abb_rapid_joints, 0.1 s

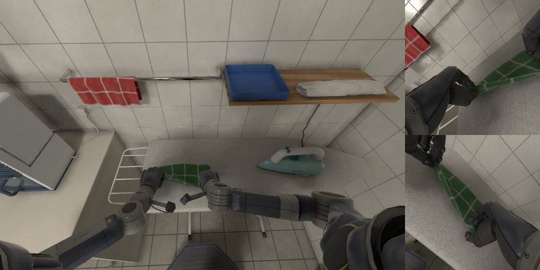R joints 45 39 -118 104 -3 -72 75, 380 -35 900, 1 0 -100, 99 15 0, 25, tips 15 27 124, 21 66 126, 4 66 125, -12 67 122, -28 69 109. L joints 88 45 -142 110 -38 -45 84, 422 150 934, 40 -5 -92, -91 13 -40, 0, tips 18 -44 123, 19 -56 126, 5 -49 124, -12 -44 120, -27 -53 109. Torso joints 727. Base. Camera 109 -4 1584, 64 -4 -77, -7 -100 0
T_ROB_R: MoveAbsJ [44.8,38.7,-118.3,104.2,-2.6,-72.4,75.1], vmax, fine, tool0;
T_ROB_R: g_MoveTo 24.6;
T_ROB_R: Set_thumb [15.0,26.7,124.0];
T_ROB_R: Set_index [21.0,66.3,125.6];
T_ROB_R: Set_middle [4.1,66.4,125.2];
T_ROB_R: Set_ring [-12.4,66.9,121.9];
T_ROB_R: Set_little [-27.8,69.3,108.8];
T_ROB_L: MoveAbsJ [88.3,44.7,-141.9,109.8,-38.0,-44.7,83.5], vmax, fine, tool0;
T_ROB_L: g_MoveTo 0.0;
T_ROB_L: Set_thumb [17.6,-43.9,122.5];
T_ROB_L: Set_index [18.7,-56.4,126.1];
T_ROB_L: Set_middle [4.8,-49.4,123.9];
T_ROB_L: Set_ring [-12.1,-43.9,120.3];
T_ROB_L: Set_little [-27.4,-53.2,108.7];
Set_torso [726.9];
Set_base [0.0,0.0,0.0];

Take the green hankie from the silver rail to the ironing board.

T_ROB_R: MoveAbsJ [44.8,39.1,-118.1,104.6,-2.1,-72.4,74.6], vmax, fine, tool0;
T_ROB_R: g_MoveTo 26.6;
T_ROB_R: Set_thumb [15.0,24.7,124.0];
T_ROB_R: Set_index [21.0,68.8,125.6];
T_ROB_R: Set_middle [4.1,68.9,125.2];
T_ROB_R: Set_ring [-12.4,69.5,121.9];
T_ROB_R: Set_little [-27.8,71.3,108.8];
T_ROB_L: Set_thumb [18.4,-65.0,111.9];
T_ROB_L: Set_index [19.5,-38.3,118.6];
T_ROB_L: Set_middle [4.7,-44.4,121.4];
T_ROB_L: Set_ring [-12.1,-44.4,120.3];
T_ROB_L: Set_little [-27.3,-53.3,108.7];
Set_base [0.2,0.0,0.0];
